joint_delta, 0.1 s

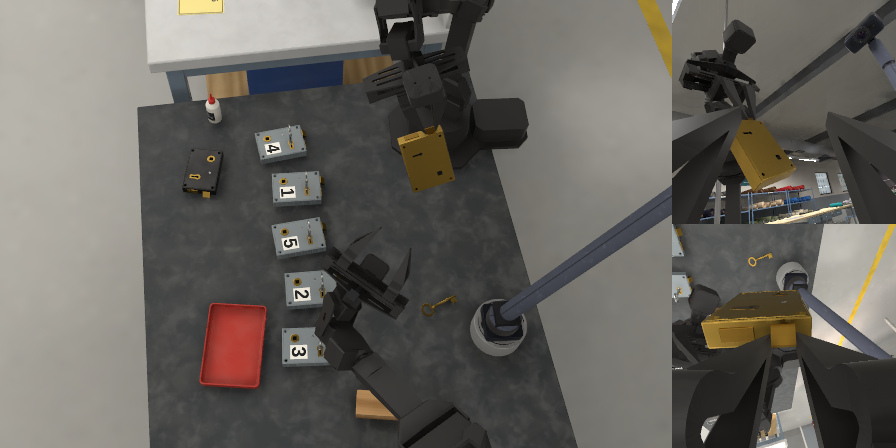R joints 53 -4 54 31 118 -27, 166 -177 445, -29 38 -88, -96 -17 24, 15. L joints 58 40 79 141 109 49, 227 -33 340, -47 -37 80, -79 59 -19, 54. Camera 364 483 1400, -4 -46 -89, -100 6 2

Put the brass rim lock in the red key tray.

R506515488538481416489
